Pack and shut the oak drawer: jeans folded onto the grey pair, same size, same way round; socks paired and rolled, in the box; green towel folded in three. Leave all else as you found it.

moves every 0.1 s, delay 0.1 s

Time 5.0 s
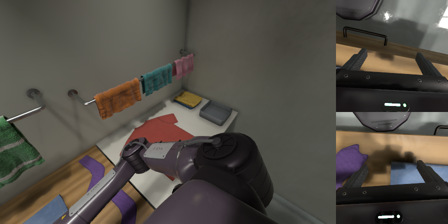C540 R440677250500600500448500414110e476598313 L409678181500600500448500415110e448590120 E441540

hold
hold
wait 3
E494499
E473495
E443489
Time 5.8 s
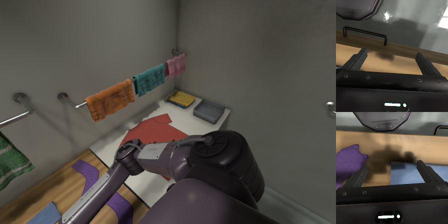C539 R439677247500600500452500412110e472598312 L411678176500600500452500412110e453590118 E438540

E418484
E410483
E426486
hold
hold
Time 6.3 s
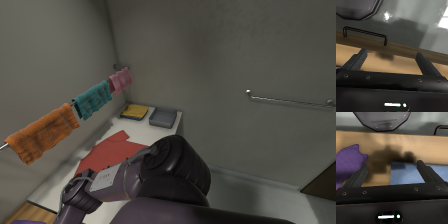C535 R436679222500600500490500400110e441600294 L438680145500600500490500401110e499592108 E416535

hold
hold
hold
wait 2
B499501500
B495503499
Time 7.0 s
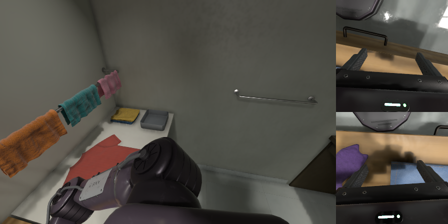C535 R437679220500600500492500400110e440600292 L440680144500600500492500400110e502592107 E414535

B488507498
B479512496
B472516495
B466520494
B460524493
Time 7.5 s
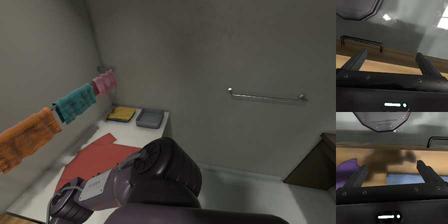C535 R437679220500600500492500400110e438600293 L441680144500600500492500400110e501591109 E414535

B455527492
B451529491
R501499501 B447532490
B444534489
B442535489
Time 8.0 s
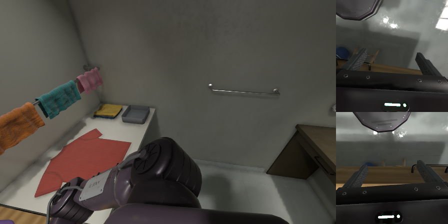C535 R437679220500600500492500400110e437600294 L440680144500600500492500400110e500591109 E414535

B441535490
B440535489
B441535489
B443534489
B445533490
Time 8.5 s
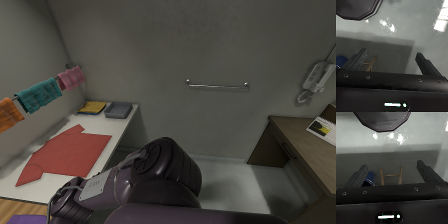C535 R436679220500600500492500400110e440600293 L440680144500600500492500400110e501592108 E414535

B448531491
B453528492
B458525492
B463522493
B469518494
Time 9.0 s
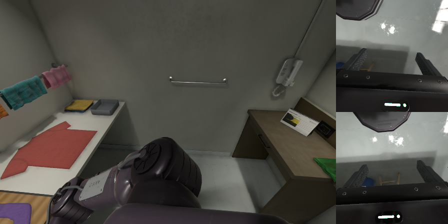C535 R436679221500600500492500400110e439600293 L440680144500600500492500400110e501592108 E414535

B476514496
B484510497
B491506498
hold
hold
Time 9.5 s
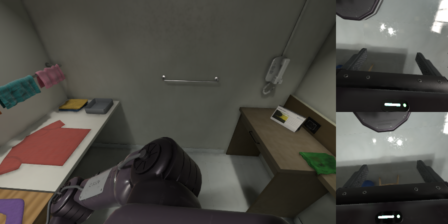C535 R436679221500600500492500400110e440600293 L440680144500600500492500400110e501592108 E414535

hold
hold
hold
hold
hold
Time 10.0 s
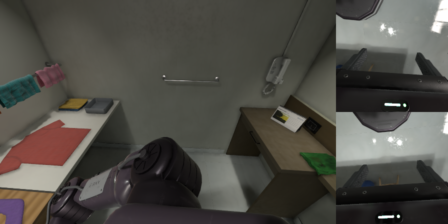C535 R437679220500600500492500400110e440600293 L440680144500600500492500400110e502592108 E414535

hold
hold
E510502
E532505
E562509
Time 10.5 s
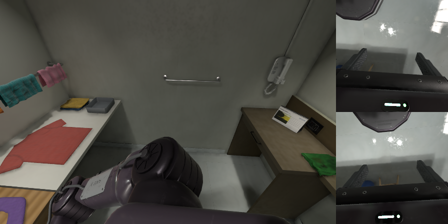C535 R436679223500600500488500401110e443600295 L437680147500600500488500401110e497591108 E417535

E593514
E620518
E641521
E654523
E658524
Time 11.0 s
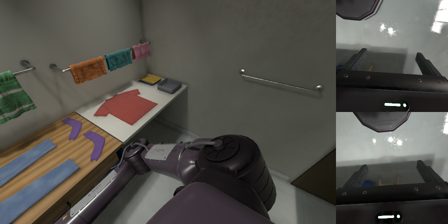C541 R446677263500600500431500428110e495597317 L401678202500600500431500428110e425589134 E453541

E653523
E639521
E616518
E587514
E554508
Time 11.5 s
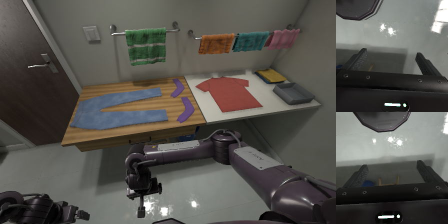C547 R482675291500600500400500491110e554595300 L407675275500600500400500492110e382587208 E495547

hold
hold
hold
hold
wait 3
R501503499e499503500 L501503499e500504501
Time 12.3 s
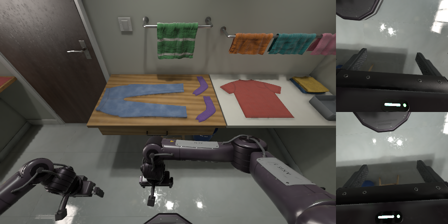C548 R488674293500600500400500501110e560595295 L412675284500600500400500501110e380587220 E500548

R501510499e499510500 L501510499e500511501
R501518499e499518500 L501517499e500518501
R500523499e499522499 L501523499e501523500
R500524499e499522499 L500524500e501523500
R501521499e499520500 L500521500e501521501
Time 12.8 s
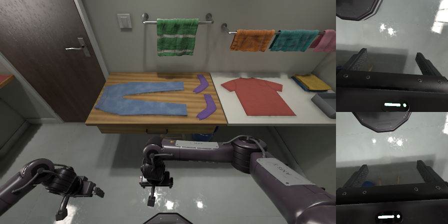C548 R488676293500600500400500501110e560597294 L412677284500600500400500501110e381589220 E500548

R501518499e499519501 L501518499e500520501
R501519499e499520501 L501518499e500521501
R501518499e499520501 L501517499e499520501
R501511500e499516502 L501511499e499516501
R500503500
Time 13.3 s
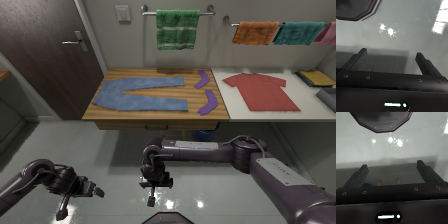C548 R488675293500600500400500501110e560596295 L412676284500600500400500501110e380588220 E500548

hold
hold
hold
hold
R512497500500497500500e510493505 L510500510503495497496e498499507
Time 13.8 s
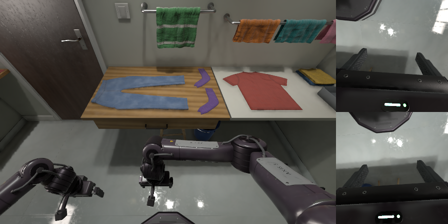C548 R488674293500600500400500501110e560595295 L412675284500600500400500501110e380587220 E500548

R523494501500493500500e520485509 L519501520505490495492e500504510
R528493502500492500500e524481510 L522500524506488494500
R528493501500492500500e523479509 L523500524506488494488
R527492501500492500500e522478508 L522500523507488494500
R526492501500492500500e522478506 L521499524507488494492
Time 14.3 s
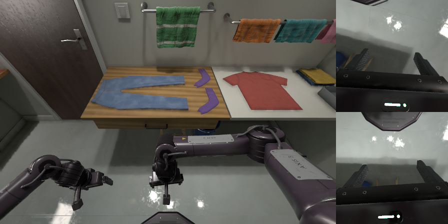C548 R501671294500600500401500486110e572585299 L423675296510599512403512481098e383593223 E500548

R526493501500493500500e521477505 L521500523506489494500
R527493501500493500500e521477503 L521500524506489494496
R527493501500492500500e523481500 L521500524507488494500
R527493501500492500500 L521499523507488494496
R527493501500492500500 L521499523506489494500
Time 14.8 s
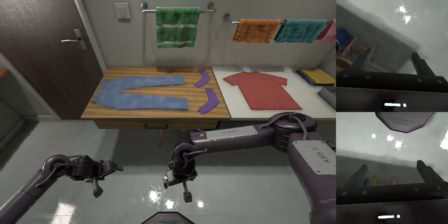C548 R515667295500600500404500472110e585574299 L434676310517595526411526462086e391602223 E500548

R527493501500492500500 L521499524506489494496
R527494501500493500500 L521500524507488494500
R527494501500493500500 L521500523507488494496
R526493501500492500500 L520499523507488494500
R526493501500492499500 L520499523507488494496
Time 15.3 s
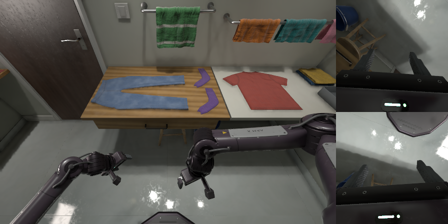C548 R530663296499600500409499458110e599569293 L445676323520589541426541447078e399610224 E500548

R526493501500492499500 L520499524506489494500
R526493502500492500500e522487485 L520499524506489494496
R527493502500493500500e521486484 L520499524507488494500
R527493501500493500500 L519499523507488494496
R526493500500492500500 L519498523507488494500
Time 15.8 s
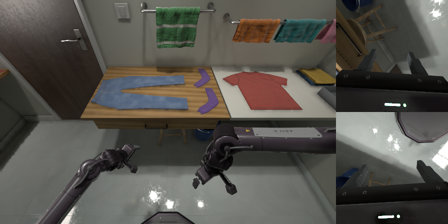C548 R544660297500600500416500445110e611562284 L456676337519581555444555438066e409617226 E500548

R526493501500492500500 L519499523506488494496
R526493501500492500500 L520499523506489494500
R526493501500493500500 L519499523507489494496e517508514
R526492501500493499500 L518499523507488494500
R526492501500492499500 L518499523507488494496
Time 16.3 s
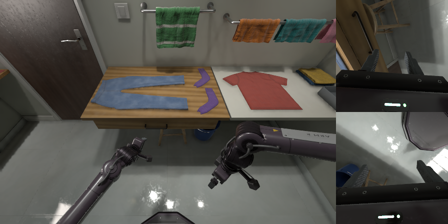C548 R558656298500600500425500433110e621558271 L466676350514572568466568435058e419622232 E500548

R525493501500492500500 L519499523506488494500
R525493501501492500500 L518499522506488494495
R526493502501493500500 L518498523507488494500
R525493501500493500500 L518499523507489494496
R525492501500492499500 L518499522506489494500
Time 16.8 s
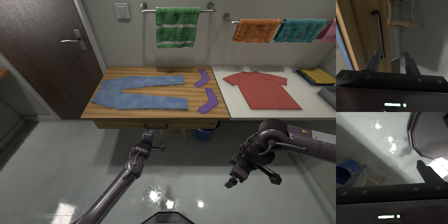C548 R574652299499600500437500422110e627555258 L478676365505561579490579440045e434625241 E500548

R524493501500493499500 L516499520506489494500
R514496500500496500500 L510498512504493496500e516499514
R504498499 L503499503
hold
hold
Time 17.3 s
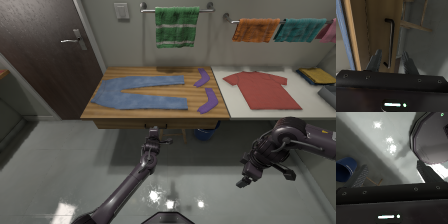C548 R579650299500600500442500419110e628554252 L481675369501557582499582443045e441625246 E500548

hold
hold
hold
L499499499
hold
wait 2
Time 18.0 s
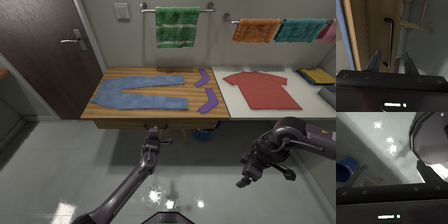C548 R579650299500600500442500419110e629554252 L481675369501557582499582443045e441625246 E500548

L498503506500500500495
L498506513500500500490
L498507515
L498507514500500500485
L499506512
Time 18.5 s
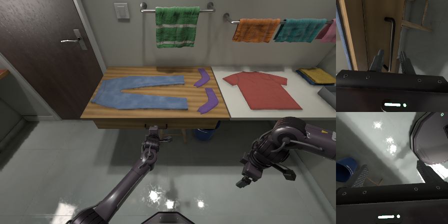C548 R579650299500600500442500419110e628554252 L481679375501557582499582443030e444624252 E500548

L499505510
L499505508
L499504508
L499504507
L499504506
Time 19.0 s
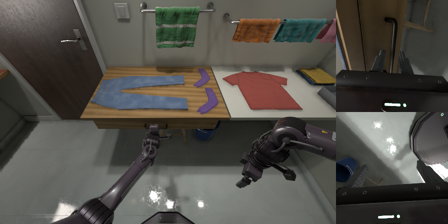C548 R579650299500600500442500419110e629554252 L481682381501557582499582443030e446622257 E500548

L500503505
L500503504
hold
hold
L499499499
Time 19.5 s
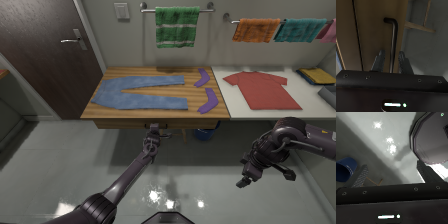C548 R579650299500600500442500419110e628554252 L481683383501557582499582443030e448621260 E500548

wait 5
L499499499
hold
hold
L499500500500500499494
L499501502500500499488
L499501502
L499501502500500500482
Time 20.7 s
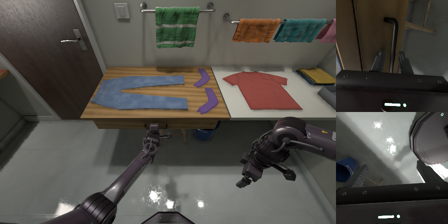C548 R579650299500600500442500419110e629554252 L481684383501557582499582443030e448621260 E500548

L499502503
L499502503
L499500501
hold
hold
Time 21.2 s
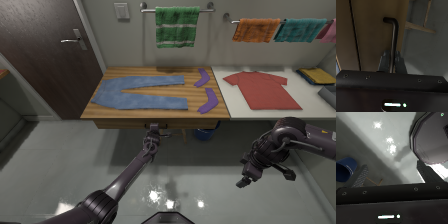C548 R579650299500600500442500419110e628554252 L481685384501557582499582443012e448620262 E500548

L499499499500500500488
hold
hold
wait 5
L499499495
L499499489
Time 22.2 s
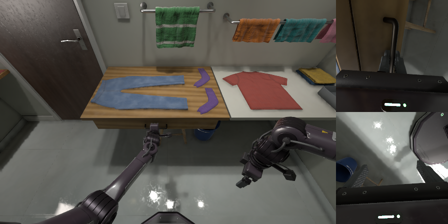C548 R579650299500600500442500419110e628554251 L481685384501558582499582442010e448620261 E500548

L499499483
L499499476e492506484
L499499470e491506481
L499499468e492506479
L499499468e492506477
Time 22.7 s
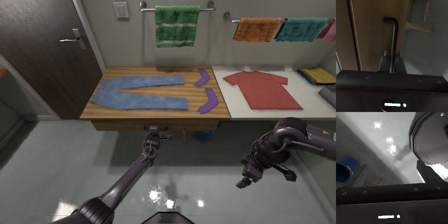C548 R579650298500600500442500419110e629553250 L480685377501557582500582443010e445623252 E500548

L499499467e492506476
L499499466e492504476
L499499466e492503476
L498499466e492503476
L498499465e492502476
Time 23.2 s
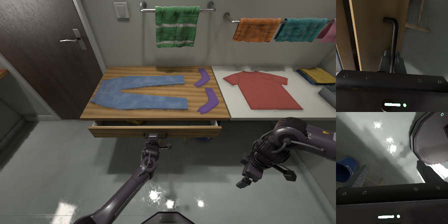C548 R579650298500600500442500419110e629553250 L480685364501557582500582443010e441625241 E500548

L498499465e492501477
L498499466e492500477
L498499466e493500478
L498499466e493499478
L498499465e492498478
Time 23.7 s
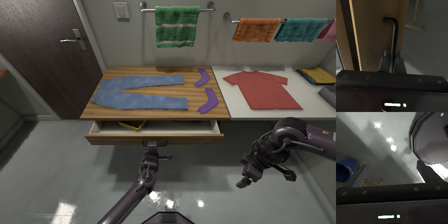C548 R579650298500600500442500419110e628553250 L480685350501557582500582443010e437625230 E500548

L498499465
L497499465
L497499465
L497499465500500501500
L497499466
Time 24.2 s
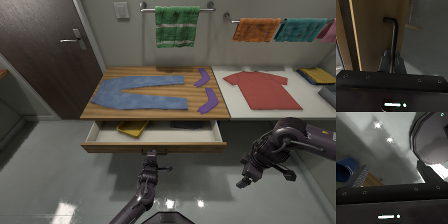C548 R579651298500600500442500419110e628553250 L480685337501557582500582443010e434624220 E500548

L497499467
L497499469e492495484
L497499471e492495486
L497499473e494495486
L497499475e495495487
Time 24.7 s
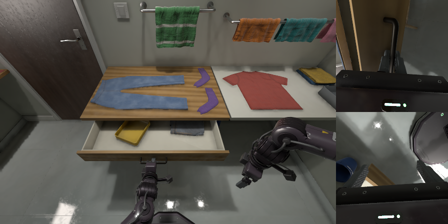C548 R579651298500600500442500419110e628553251 L480685325501557582500582443010e431622213 E500548

L497499478
L497499483
hold
hold
L497499485
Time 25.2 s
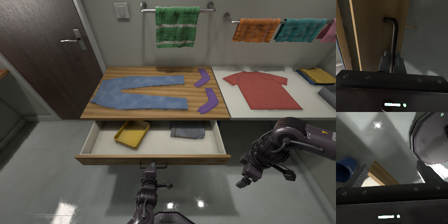C548 R579651298500600500442500419110e628554251 L480685321501557582500582443010e431621211 E500548

L497499481
L497499477
L497499475
L497499473
L497499472
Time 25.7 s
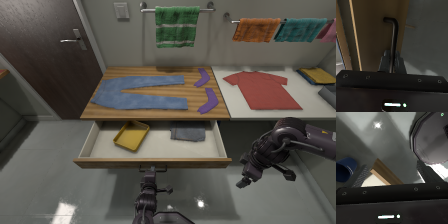C548 R579651298500600500442500419110e628554251 L480685315501557582500582443010e429619207 E500548

L497499471
L497499471
L497499471
L498499471e493493488
L498499472
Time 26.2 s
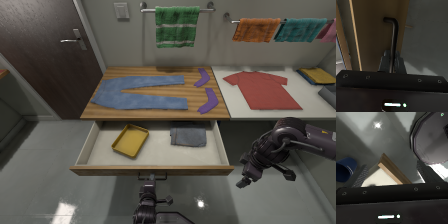C548 R579651298500600500442500419110e628554251 L480685305501557582500582443010e427616201 E500548

L498499474
L498499477
L498499479
L498499483
hold
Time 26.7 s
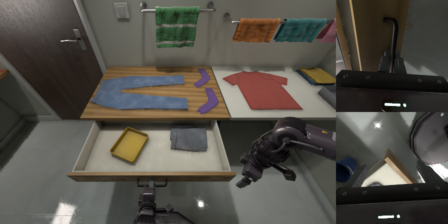C548 R579650299500600500442500419110e628554251 L480685299501557582500582443010e426614198 E500548

hold
R490498509501503501500
R482497519503507502500
R478497522504508502500e493499524
R478497521504509503500e491498523
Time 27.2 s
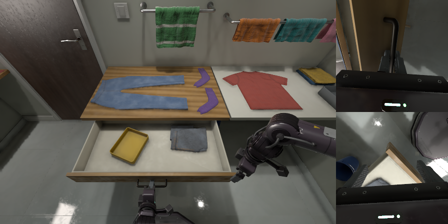C548 R573650306498600504435501424110e626554258 L480685299501557582500582443010e426614198 E500548

R479496522504509503500
R479496522504508503500
R479496521503508503500
R479497521503509503500
R478497521504509503500
